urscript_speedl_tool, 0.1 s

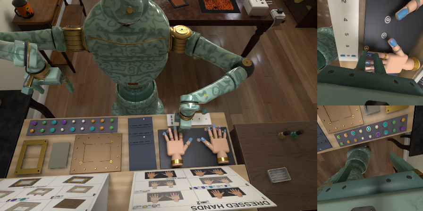R -389 650 407, 1 100 2, -100 1 -6, 110. L 156 835 322, -1 99 -14, -5 -14 -99, 22. Base. Camera 1682, 5 88 47, 100 -5 0

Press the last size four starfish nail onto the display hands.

speedl(in_tool([0.000, 0.000, 0.000, 0.00, 0.00, 0.00]), a=5) # right
rq_move(0) # right
speedl(in_tool([0.000, 0.000, 0.000, 0.00, 0.00, 0.00]), a=5) # left
rq_move(204) # left
set_base([0.000, 0.000, 0.00])
